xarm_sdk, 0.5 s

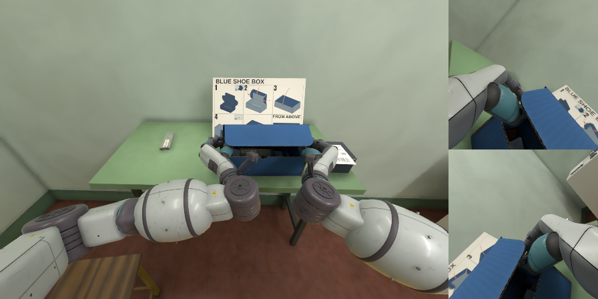R 767 -259 909, 96 24 -15, 25 -96 9, 0, tips 22 48 153, 28 70 155, 7 67 153. L 769 27 905, 96 -22 -16, -24 -97 -9, 0, tips 26 -48 153, 31 -69 154, 6 -66 154. Base. Head 2 37. Camera 261 3 1253, 80 3 -60, 3 -100 0
right.set_servo_cartesian([766.8, -259.3, 908.5, 148.7, -79.8, 45.6])
right.set_gripper_position(0)
right.move_thumb(22.4, 48.2, 153.1)
right.move_index(28.2, 69.8, 154.7)
right.move_middle(6.8, 67.4, 153.2)
left.set_servo_cartesian([768.8, 26.6, 905.4, -150.7, -79.6, -42.9])
left.set_gripper_position(0)
left.move_thumb(25.6, -47.5, 153.2)
left.move_index(30.8, -68.8, 154.3)
left.move_middle(5.6, -66.4, 153.7)
base.move(0.0, 0.0, 0.0)
head.move(2.0, 36.9)

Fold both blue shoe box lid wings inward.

right.set_servo_cartesian([767.8, -258.5, 907.7, 149.4, -79.3, 45.2])
right.set_gripper_position(106)
right.move_thumb(21.9, 38.3, 152.6)
right.move_index(28.3, 79.2, 154.2)
right.move_middle(6.1, 76.9, 153.7)
left.set_servo_cartesian([769.5, 24.2, 901.7, -152.4, -79.1, -41.6])
left.set_gripper_position(102)
left.move_thumb(24.0, -38.6, 153.2)
left.move_index(31.5, -78.1, 154.1)
left.move_middle(5.8, -77.2, 153.7)
base.move(0.1, -0.1, 0.0)
